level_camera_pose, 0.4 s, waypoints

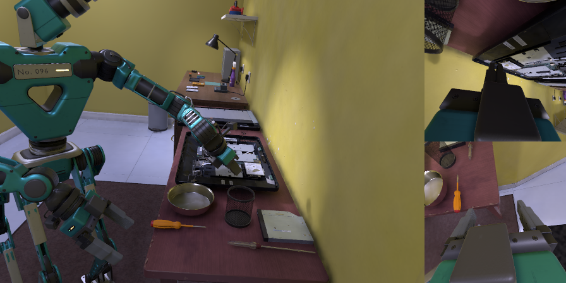R -169 464 504, 74 67 6, 3 6 -100, 94. L 117 446 845, 56 75 36, -54 0 84, 5. Camera 549, 3 38 92, 100 -8 0
R458616376574567506503506400094 L529611461556575536446500584005

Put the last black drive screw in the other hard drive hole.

L549619477540575554419500559006
